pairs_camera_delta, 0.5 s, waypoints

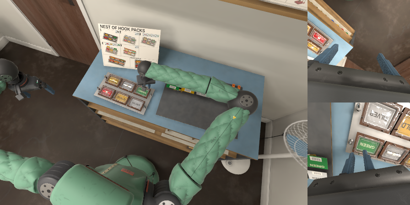R -49 -105 1011, -1 37 93, -99 11 -6, 24. L -582 -46 772, -2 37 93, -98 16 -8, 110. Base. Camera 1000, 2 -37 -93

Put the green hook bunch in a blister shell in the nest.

R: position x=+153 y=+2 z=+2 rotation rx=-0.8 ry=+12.6 rz=+30.2 | L: position x=+0 y=+0 z=+0 | base forward=+0 left=+0 turn_left=+0.0
